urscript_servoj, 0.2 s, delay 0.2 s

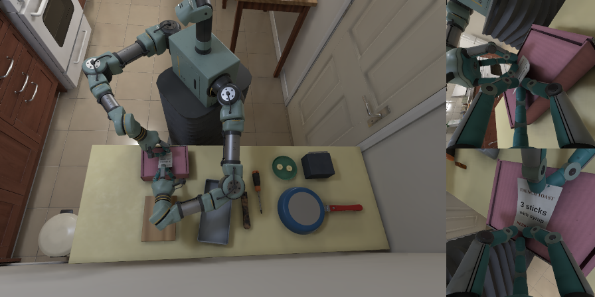R joints 91 2 -90 90 -89 80 -72, 366 169 81, -35 38 -85, 58 -63 -52, 11, tips 0 -14 147, 9 7 146, -14 7 147. L joints 64 53 -63 78 -85 127 100, 419 242 90, -49 -77 -41, -60 64 -48, 6, tips 0 11 147, 10 -6 147, -9 -5 146. Torso joints 303. Base. Camera 507 593 1079, -33 -25 -91, -76 64 10
servoj([1.5910, 0.0364, -1.5757, 1.5752, -1.5468, 1.4012, -1.2555]) # right
rq_move(234) # right
set_thumb([0.000, -0.014, 0.147]) # right
set_index([0.009, 0.007, 0.146]) # right
set_middle([-0.014, 0.007, 0.147]) # right
servoj([1.1195, 0.9332, -1.1009, 1.3669, -1.4846, 2.2152, 1.7502]) # left
rq_move(244) # left
set_thumb([0.000, 0.011, 0.147]) # left
set_index([0.010, -0.006, 0.147]) # left
set_middle([-0.009, -0.005, 0.146]) # left
set_torso([0.303])
set_base([0.000, 0.000, 0.0000])

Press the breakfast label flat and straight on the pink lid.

servoj([1.5891, -0.0322, -1.5873, 1.4628, -1.5425, 1.4173, -1.2983]) # right
rq_move(219) # right
set_thumb([0.000, -0.014, 0.146]) # right
set_index([0.015, 0.017, 0.149]) # right
set_middle([-0.015, 0.010, 0.148]) # right
servoj([1.1215, 0.9324, -1.1048, 1.3591, -1.4875, 2.2213, 1.7410]) # left
rq_move(243) # left
set_middle([-0.010, -0.006, 0.146]) # left
set_base([0.000, 0.000, 0.0002])
